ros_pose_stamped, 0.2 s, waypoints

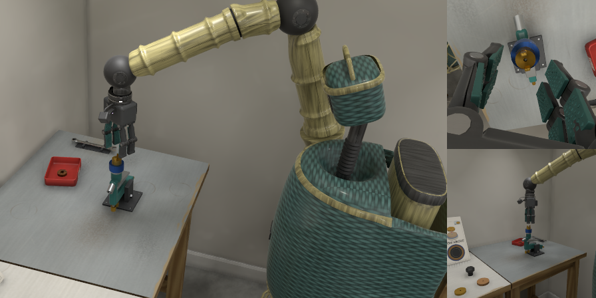R 678 -9 246, 0 0 -100, 87 -50 0, 53. Camera 244 1119 1033, 10 -84 -54, -97 -20 13
pose: {position: {x: 0.6776, y: -0.0087, z: 0.2460}, orientation: {x: 0.866, y: 0.501, z: -0.002, w: 0.002}}
gripper: {position: 0.0533}

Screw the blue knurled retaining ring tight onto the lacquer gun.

pose: {position: {x: 0.6450, y: -0.0204, z: 0.2688}, orientation: {x: 0.814, y: 0.581, z: -0.006, w: 0.002}}
gripper: {position: 0.0904}
